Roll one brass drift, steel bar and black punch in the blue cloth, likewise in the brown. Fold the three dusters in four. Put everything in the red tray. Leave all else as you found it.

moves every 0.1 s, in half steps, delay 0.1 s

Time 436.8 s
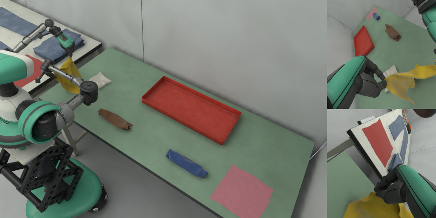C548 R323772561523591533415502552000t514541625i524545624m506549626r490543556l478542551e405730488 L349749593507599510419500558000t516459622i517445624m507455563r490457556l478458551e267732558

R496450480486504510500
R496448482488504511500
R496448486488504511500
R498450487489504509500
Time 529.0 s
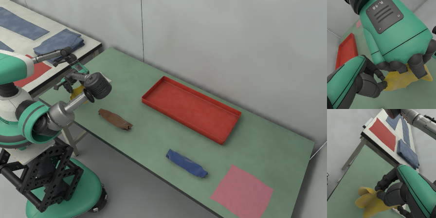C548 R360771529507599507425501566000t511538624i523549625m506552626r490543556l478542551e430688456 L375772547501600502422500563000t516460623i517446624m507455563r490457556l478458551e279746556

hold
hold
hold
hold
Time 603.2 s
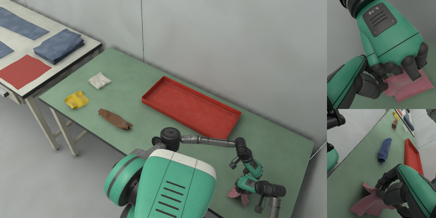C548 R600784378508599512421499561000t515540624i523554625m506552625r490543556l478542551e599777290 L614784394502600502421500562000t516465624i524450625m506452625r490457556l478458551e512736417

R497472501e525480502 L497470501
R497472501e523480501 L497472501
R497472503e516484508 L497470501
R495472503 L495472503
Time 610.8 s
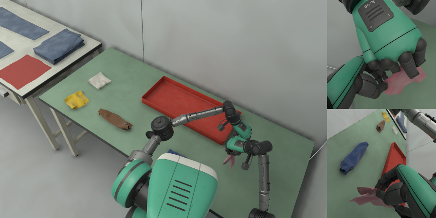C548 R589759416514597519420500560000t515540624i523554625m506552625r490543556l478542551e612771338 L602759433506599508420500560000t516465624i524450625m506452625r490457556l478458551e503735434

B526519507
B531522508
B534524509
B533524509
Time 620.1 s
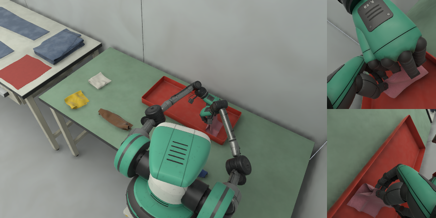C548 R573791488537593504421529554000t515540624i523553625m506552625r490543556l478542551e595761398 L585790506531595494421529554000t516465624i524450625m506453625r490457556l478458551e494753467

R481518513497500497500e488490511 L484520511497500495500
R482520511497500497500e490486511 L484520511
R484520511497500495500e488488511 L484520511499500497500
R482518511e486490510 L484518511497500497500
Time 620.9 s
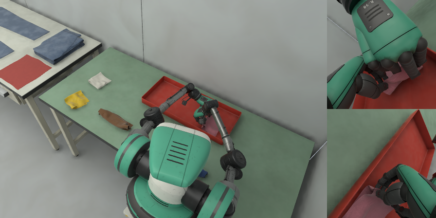C548 R566799493542591501422535552000t515540624i523553625m506552625r490543556l478542551e588757402 L578799510536593491423535553000t516465624i524450625m506453625r490457556l478458551e492756467

R484518509499500497500e482490511 L485520512499500497500
R484516509499500497500e482490509 L487516508499500497500
R485516506499500497500e482492509 L489514507499500497500
R487510506499500497500e487492506 L489512509499500497500e523488493
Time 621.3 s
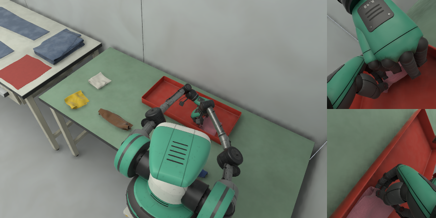C548 R563803495544590500423538552000t515540624i523553625m506552625r490543556l478542551e584755405 L575803512538592489423537552000t516465624i524450625m506453625r490457556l478458551e494756466

R490508505e487490506 L494506506
R492508504e492494506 L493508502
R495506503e495494503 L495504503
Re499498502
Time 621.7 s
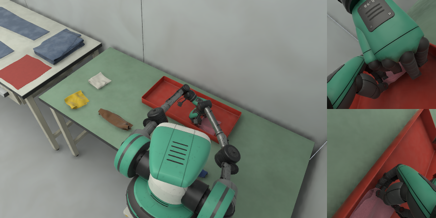C548 R561805496545589499424539552000t515540624i523553625m506552625r490543556l478542551e581753406 L574805514539592489424539552000t516465624i524450625m506453625r490457556l478458551e497755465

R498500499
hold
Li494517491
hold
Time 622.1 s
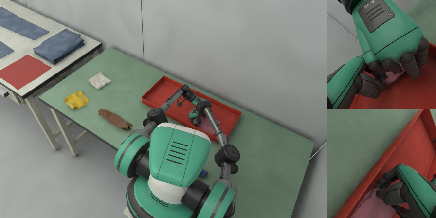C548 R561806496545589499424539552000t515540624i523553625m506552625r490543556l478542551e581752406 L573805514538592489424538552000t516465624i524450625m506453625r490457556l478458551e497755465

Rt505534482i497484492m499484490r500500501l500500501 Lt504464483i495514493m498515490r500501501
R498498499t503516493i499496497m500497496r500498503l501499503 L500500500t501481493i498502498m499501496r500501502l500500502
Rt501494499i500510500m500511499r500499505l501498507e499492502 Lt499502499i499488501m500485500r500501505l501503505e519490494
Rt501485500i499516501m500515500r500499505l500499504 Lt499510500i500484501m500483500r500502506l501503506
Rt501481502i499515501m500515501 Lt499514501i500483500m500482501r500501504l501502506
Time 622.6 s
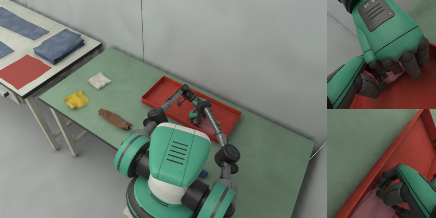C548 R561806496545590499424539552000t514541623i524555624m506556624r490541559l479540554e581752406 L573806514538592489424538552002t516463623i525446625m506447624r490458558l478459553e498755465

R500502500t500489502i499508501m500507501r500500502l500500502 Lt499509501i499491500m500491500
Rt500497500i499502500r500500502 Li499497500m500497500r500500502
Rr500500502
Rr500500502l500500501 Lr500500502
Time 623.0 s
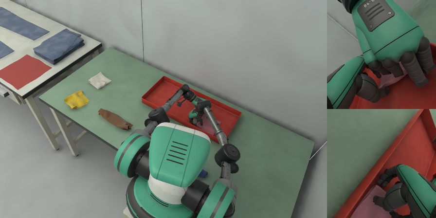C548 R561806496545589499424539552029t515525625i524568625m506569625r490541563l478540558e581751406 L573805514538592489424538552030t515475624i524431625m506431625r490459563l479461559e499754464

R497498501 L497498501r500500502
Rr500499501l501500501e499490504 Lt500499500
R497498501r500499501 L496498501r500501501
R497498501r500499501l501499501 L496498501498500499500
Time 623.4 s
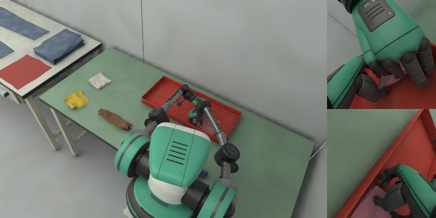C548 R560806496545589499424539552028t516525624i523569625m506569625r490541565l479540559e581751407 L573805514538592489424538552029t515475624i524431625m506431625r490459566l479461559e499754465

Re499490504 L496498501e490504505
R495498503 L497498501
R497498501 L496500501
R496498501e497488503 L498498499
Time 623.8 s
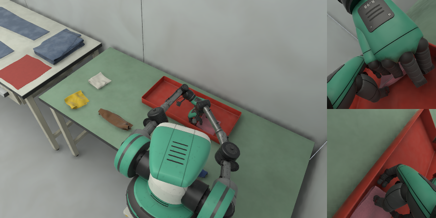C548 R560805497545589499424539552028t516525624i523569625m506569625r490540566l479539560e581749407 L572805515539591488424539552028t515474624i524431625m506431625r490460566l479461559e497755465

Re499486502 L496498499e486506504
R500498500 Le482510504
hold
hold
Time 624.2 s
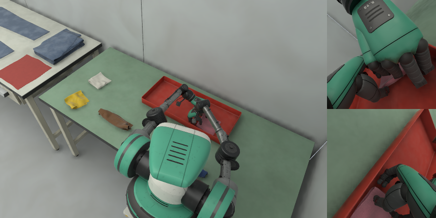C548 R559805497545589499424539552028t516525624i523569625m506569625r490540566l479539560e580747407 L571805514539591488424539552028t515474624i524431625m506431625r490460566l479461559e496755466

R500498500
hold
R498494499t499493500i500507500m500506500 L500494500502500501500t500506500i500494500m500494500
R498484499501500503500t499488500i500512500m500512500 L497486501503500503500t500512500i500489500m500489500
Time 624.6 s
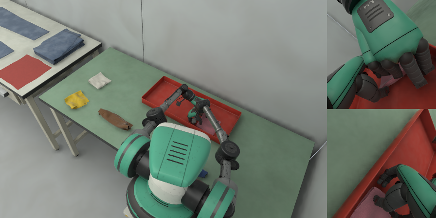C548 R559805497545589499424539552029t515525624i523569625m506569625r490540566l479539560e580747407 L571805514539591488424539552029t515475624i524431625m506431625r490460566l479461559e496755466

R496472501504500506500t500483500i500516500m500516500 L497474501503500505500t500516500i500485500m500485500
R496462501506500506500t500482500i500517500m500517500 L496464499504500506500t500518500i500483500m500484500
R496456499506500508500t500485500i500514500m500514500e525476494 L496458499506500508500t500515500i500485500m500485500
R496452499507500511500e530470491 L494454500507500511500m500491500
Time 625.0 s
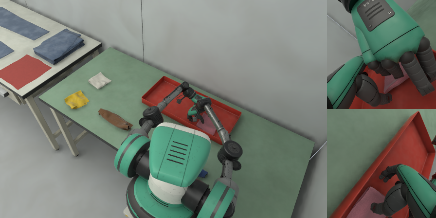C548 R559799497542591502422534553069t515505624i524589625m506589626r490540566l479539560e583746407 L571800515535593491422535553067t515494625i524412626m506412625r490460566l479461559e491755468

R497456497508504513500i500503500 L496456501507498511500
R500466494508510513500t500499500 L496464499505492510500
R503474491509516511500 L496474499503484510500
R506476487507520511500 L494476498502478507500
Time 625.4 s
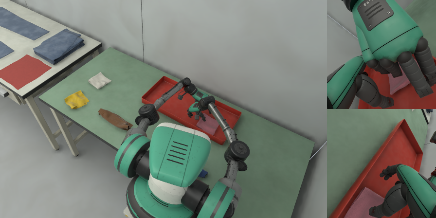C548 R558792497534594505422525558080t515499624i524594625m506594625r490540566l479539560e590742404 L570792515528596496418526551080t515500624i524406625m506406625r490460566l479461559e485753470

R511478485507524511500 L491476495502476507500e444496509
R517478482509524511500 L490478492500476506500e447494507
R518480479509524511500 L492478491501476504500e454492505
R521484475509522511500 L492484491500476506500
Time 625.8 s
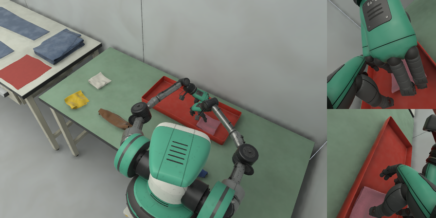C548 R560787494527596506431515571080t515499624i524594625m506594625r490540566l479539560e598741400 L568787515524597501410522537080t515501624i524406625m506406625r490460566l479461559e475753472

R524484474507522511500 L492482491502476507500
R526486473507522511500e544512464 L491486490502476507500
R529488472509524511500 L491486489500476506500
R531490470509524511500 L491490489500476506500
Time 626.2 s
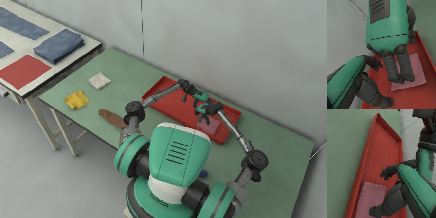C548 R565784489521597508443506582080t515499624i524594625m506594625r490540566l479539560e608742393 L566784513519598506404517521080t515501624i524406625m506406625r490460566l479461559e467751472

R531490470508524509500 L493488489502476507500
R531492470508522509500 L492492487502476507500
R531494470509522511500 L492494487500476506500
R530494472509522511500 L492496487500474506500
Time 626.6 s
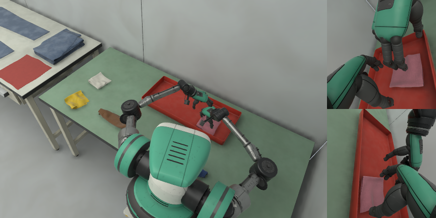C548 R571783483515598511457497590080t515499624i524594625m506594625r490540566l479539560e616744384 L564783511513599510401513504080t515501624i524406625m506406625r490460566l479461559e461749472

R530496472507524511500 L494496487500476506500
R528498474505524510500 L494498487498476506500
R527500475501524509500 L492500485497476503500e487486500
R527500477500526506500 L493500483497474501500
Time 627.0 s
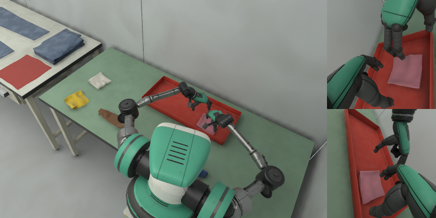C548 R576782477510599514473489596080t515499624i524594625m506594625r490540566l479539560e622746375 L563782508507599511401509487080t515501624i524406625m506406625r490460566l479461559e458747472

R529498476499526504500 L493498483496474501500
R527500475496526505500 L496500480495476503500
R529500476496526505500e510492482 L496500480495476503500
R529500476496526505500 L497500478496474501500
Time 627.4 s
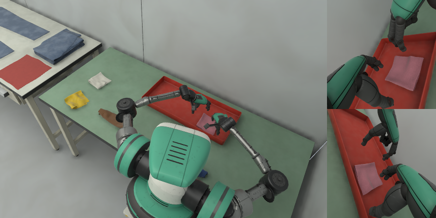C548 R582782472508599511492490599080t515499624i524594625m506594625r490540566l479539560e624747370 L562782505505599509405507469080t515501624i524406625m506406625r490460566l479461559e455745472

R532498475496526505500 L495498477496474501500
R531498477496526505500 L496498475496476501500
R532500475494526504500 L496500473496476501500
R532500475496526505500 L496500473495474503500
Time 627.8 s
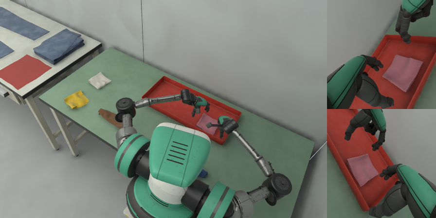C548 R588782467506600507510492599080t515499624i524594625m506594625r490540566l479539560e626746366 L561782500503600507412506453080t515501624i524406625m506406625r490460566l479461559e455745472

R534498475496526505500 L497500472495474503500
R534498475496526505500 L499500470496476501500
R534500475497526503500 L498500470496476501500
R532500475497524503500 L497500472495478503500
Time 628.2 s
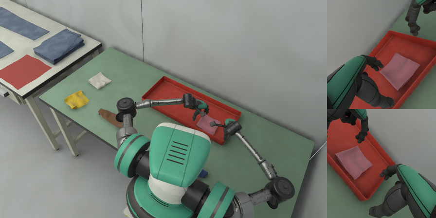C548 R595782462503600504529495596080t515499624i524594625m506594625r490540566l479539560e628746362 L560782494502600504422504437080t515500624i524406625m506406625r490460566l479461559e455745472

R530500479497522503500 L498498474497480503500
R528500480497520503500 L499500477497482501500
R523500482497516503500e504492487 L499500478497484501500
R520498486497514503500 L498500480497486501500
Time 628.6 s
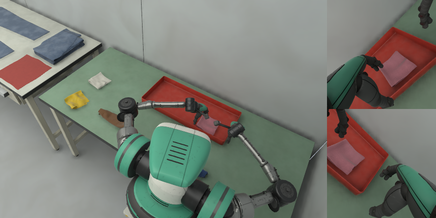C548 R601782458502600502543498590080t515499624i524594625m506594625r490540566l479539560e629746359 L560782489501600502432502427080t515501624i524406625m506406625r490460566l479461559e457745473

R515498488497512501500 L499498485497488501500
R511500491499508502500 L500500487498492499500
R508500494499506502500 L501500492498496499500
hold
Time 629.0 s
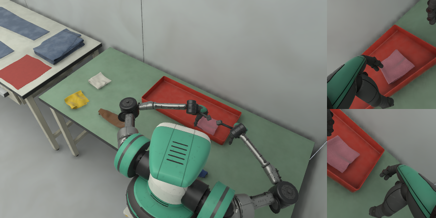C548 R604782456500600501550500587080t515499624i524594625m506594625r490540566l479539560e630745357 L560782486500600500437501422080t515501624i524406625m506406625r490460566l479461559e459745473

hold
hold
B497501500
B486505499
B471509498
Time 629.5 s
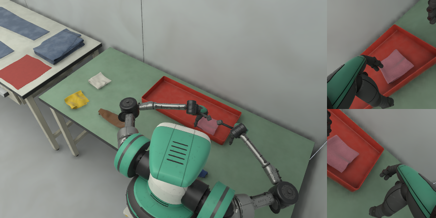C548 R604783455500600500551500586080t515499624i524594625m506594625r490540566l479539560e629745357 L560783486500600500438500422080t515500624i524406625m506406625r490460566l479461559e459745473

B457514498
B448517498
B443519497
B443519497
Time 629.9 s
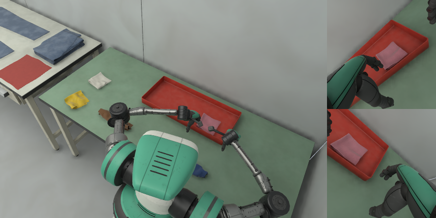C548 R590782443500600500551500586080t515499624i524594625m506594625r490540566l479539560e617745346 L545782473500600500437500422080t515500624i524406625m506406625r490460566l479461559e447745463

B449517497
B459514498
B473509498
B488504499
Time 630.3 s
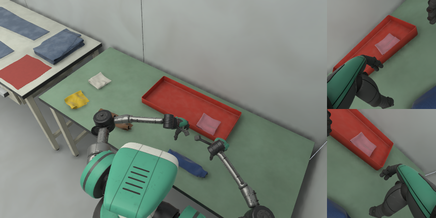C548 R573782429500600500552500586080t515499624i524594625m506594625r490540566l479539560e599745332 L529782460501600500436501423080t515500624i524406625m506406625r490460566l479461559e430745450

hold
hold
hold
hold
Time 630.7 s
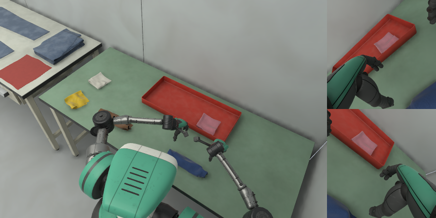C548 R573783429500600500552500585080t515499624i524594625m506594625r490540566l479539560e597745330 L529783460500600500436500423080t515500624i524406625m506406625r490460566l479461559e428745448

L495494496
hold
hold
hold
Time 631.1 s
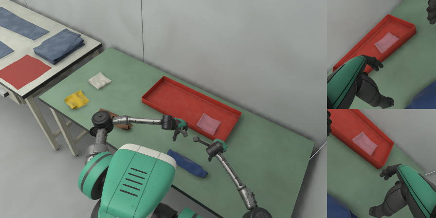C548 R573782429500600500552500585080t515499624i524594625m506594625r490540566l479539560e596745330 L528782460500600500436500423080t515500624i524406625m506406625r490460566l479461559e428745448

hold
hold
R496500494t500498500i500502500m500502500 L496500494t500502500i500498500m500498500
R492504491 L492504491
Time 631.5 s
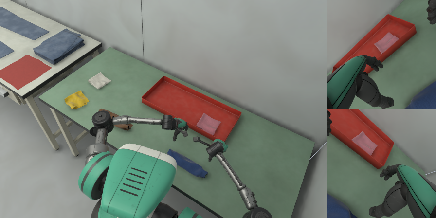C548 R573782429500600500552500585081t515499624i524595625m506594625r490540566l479539560e596745330 L529782460500600500436500423080t515501624i524405625m506406625r490460566l479461559e428745448

R489508484 L489508484m500498500
R484510478 L484508478
R481510475 L481510475
R483510475 L480510477
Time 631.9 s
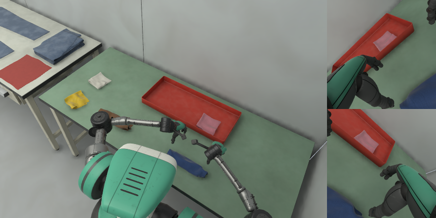C548 R570784425500600500552500585084t515497624i524596625m506596625r490540566l479539560e597745328 L526784456500600500436500423084t515502624i524404625m506404625r490460566l479461559e426746448

R482508477 L482510477
R480510477 L482510477
R481510475 L481510475
R483510475 L481510475
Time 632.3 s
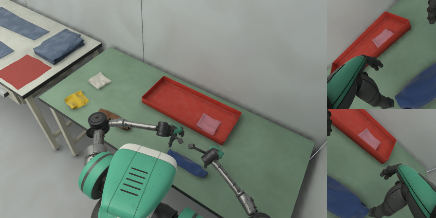C548 R566786420500600500552500585084t515497624i524596625m506596625r490540566l479539560e597746325 L522786452500600500436500423084t515503624i524404625m506404625r490460566l479461559e422747447

R483510475 L483510475
R480510477 L483510475
R481510475 L483512475
R482510477 L482510477
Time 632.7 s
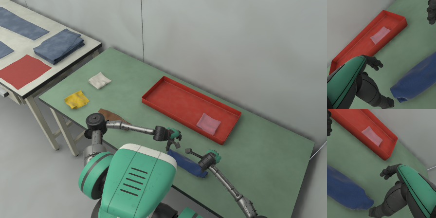C548 R563788415500600500552500585084t515497624i524596625m506596625r490540566l479539560e598747323 L519788446501600500436500423084t515503624i524404625m506404625r490460566l479461559e420748447

R486508480 L485508482
R490506486 L490504486
L494502492
hold
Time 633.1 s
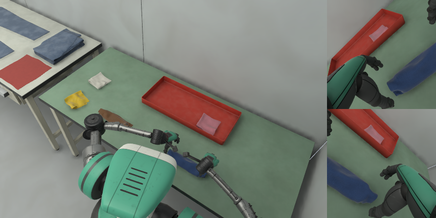C548 R560790412500600500552500585084t515497624i524596625m506596625r490540566l479539560e598748321 L516790443501600500436500423084t515503624i524404625m506404625r490460566l479461559e417748446

L500500500
hold
R498500499 L500500500
R498504499 L500504500
R498510499e500496500 L500510500
R500516500 L500518500
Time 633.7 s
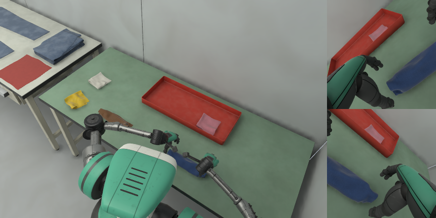C548 R560790412500600500552500585084t515497624i524596625m506596625r490540566l479539560e598748320 L516790443500600500436500423084t515503624i524404625m506404625r490460566l479461559e417749446

R500522500 L501522498
R500526500 L501526498e500504500
R500526500 L501526498
R501526498 L500526500
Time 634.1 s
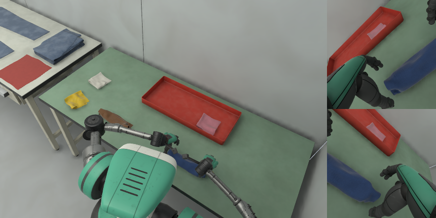C548 R560794412500600500552500585084t515497624i524596625m506596625r490540566l479539560e598749320 L516794443500600500436500423084t515503624i524404625m506404625r490460566l479461559e417750446

R499526497 L500524500
R498526499 L501526498
R498526499 L501526498
R500526500 L501526498
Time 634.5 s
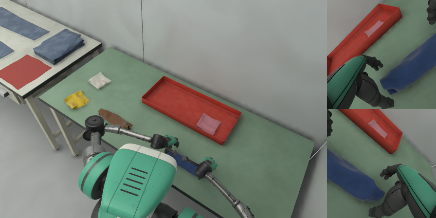C548 R560800412500600500552500585084t515497624i524596625m506596625r490540566l479539560e597752320 L516800443500600500436500423084t515503624i524404625m506404625r490460566l479461559e417752445

R500526500 L501526498
R500528500 L501526498
R498526499 L501524498
R498520499 L500520500
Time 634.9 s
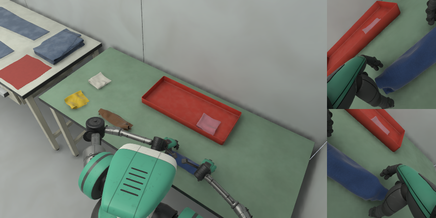C548 R560805412500600500552500586084t515497624i524596625m506596625r490540566l479539560e597754320 L516805442500600500436500423084t515503624i524404625m506404625r490460566l479461559e417754445

R498514499 L500512500
R500506500 L500506500
hold
hold
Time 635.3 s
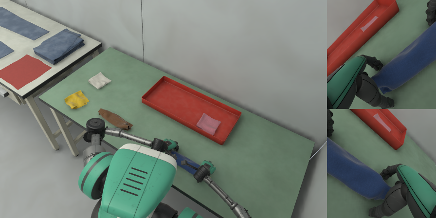C548 R559809412500600500552500585084t515497624i524596625m506596625r490540566l479539560e596755319 L517808442500600500436500423084t515503624i524404625m506404625r490460566l479461559e417755445

Rt500504500i500497500m500498500 Lt500497500i500502500m500503500
Rt500506500i500495500m500495500 Lt500495500i500505500m500505500
Rt500506500i500495500 Lm500505500
Rt500506500i500495500m500495500 Lt500495500i500505500m500505500
Rt500506500i500495500m500495500 Lt500495500i500505500m500505500
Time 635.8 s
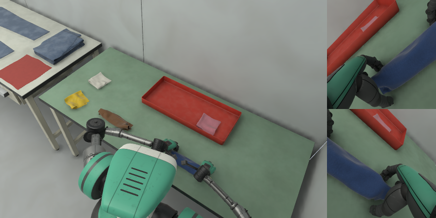C548 R560809412500600500552500585073t515503624i524591625m506592625r490540566l479539560e597755319 L517808442500600500436500423074t515498624i524408625m506408625r490460566l479461559e417755445

Rt500506500i500495500m500495500 Li500505500m500505500
Rt500505500i500495500m500495500 Lt500496500i500505500m500505500
Rt500505500i500495500m500495500 Lt500496500i500505500m500505500
Rt500505500i500495500m500495500 Lt500496500i500505500m500505500
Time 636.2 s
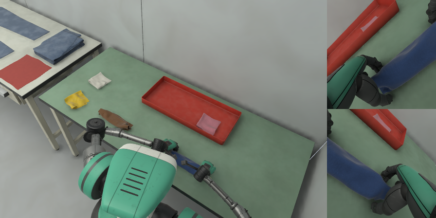C548 R560809412500600500552500585060t515510624i524585625m506585625r490540566l479539560e597755319 L517808442500600500436500423063t515492624i524415625m506415625r490460566l479461559e417755445

Rt500504500i500495500m500495500 Lt500496500i500505500m500505500
Rt500504500i500495500m500495500 Lt500496500i500505500m500505500
Rt500504500i500495500m500495500 Lt500496500i500505500m500505500
Rt500504500i500495500m500495500 Lt500496500i500505500m500505500
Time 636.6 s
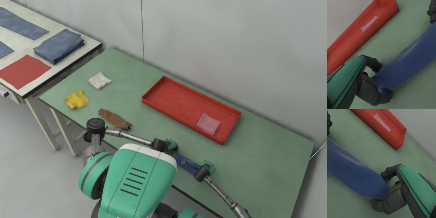C548 R560809412500600500552500585048t515515624i524578625m506579626r490540566l479539560e597755319 L517808442500600500436500423052t515488624i524421625m506421625r490460566l479461559e417755445

Rt500504500i500495500m500495500 Lt500496500i500505500m500505500
Rt500503500i500495500m500495500 Lt500496500i500505500m500505500
Rt500504500i500495500m500495500 Lt500496500i500505500m500505500
Ri500495500m500495500 Lt500496500i500506500m500505500
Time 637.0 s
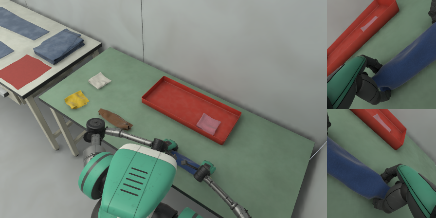C548 R560809412500600500552500585037t515520624i524572625m506572626r490540566l479539560e597755319 L517808442500600500436500423041t515483624i524427626m506427625r490460566l479461559e417755445

Rt500504500i500495500m500495500 Lt500495500i500506500m500505500
Rt500504500i500495500m500495500 Lt500495500i500506500m500505500
Rt500504500i500495500m500495500 Lt500495500i500506500m500505500
Rt500504500i500494500m500495500 Lt500495500i500507500m500505500
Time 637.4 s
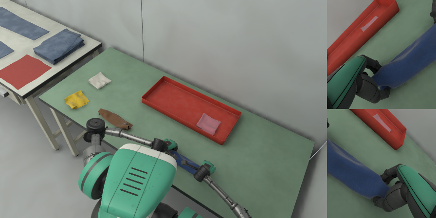C548 R560809412500600500552500585027t515524624i524566626m506566626r490540566l479539560e597755319 L517808442500600500436500423029t515477625i524433626m506434625r490460566l479461559e417755445

Rt500504500i500494500m500495500 Lt500495500i500507499m500505500
Rt500504500i500494500m500494500 Lt500495500i500508499m500505500
Rt500505500i500493499m500494499 Lt500495500i499507499m500505500
Rt500505500i500492499m500494499 Lt500494500i499506500m500505500
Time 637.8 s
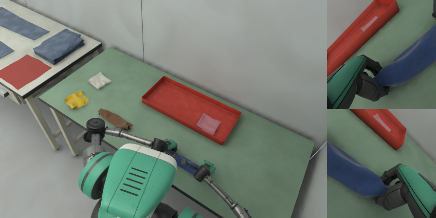C548 R560809412500600500552500585016t515528624i524561626m506559626r490540566l479539560e597755319 L517808442500600500436500423017t515472625i524440626m506440625r490460566l479461559e417755445

Rt500505500i500493499m500495500 Lt500494500i499506500m500505500
Rt500505500i499493499m500496500 Lt500493500i500507500m500505500
Rt500506500i499493500m500495500 Lt500493500i500508499m500505500
Rt500507500m500495500 Lt500492499i500505499m500506500
